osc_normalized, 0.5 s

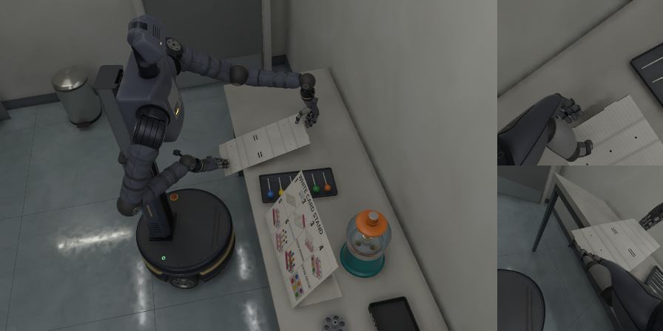R 196 -4 729, 0 0 -100, 67 74 0, 29, tips 56 103 74, 26 141 100, 4 154 102, -18 145 97, -40 123 85. L 634 189 870, -52 -22 -82, -81 -19 56, 47, tips 15 -16 124, 21 -78 126, 4 -78 125, -12 -78 122, -27 -80 109. Base. Camera 539 -1342 2453, -7 63 -78, 100 4 -6

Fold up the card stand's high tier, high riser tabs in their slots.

[0.000, 0.000, 0.000, 0.000, 0.000, 0.000, 0.39, 0.000, 0.000, 0.000, 0.000, 0.000, 0.000, 0.004, 0.000, -0.011, 0.000, 0.000, 0.000, 0.000, 0.000, 0.000, -0.066, -0.013, -0.086, 0.000, 0.000, 0.000, 0.38, 0.001, -0.013, 0.000, 0.000, 0.043, 0.000, 0.000, 0.037, 0.000, 0.000, 0.037, 0.000, 0.000, 0.038, 0.000, 0.000, 0.000, 0.000]
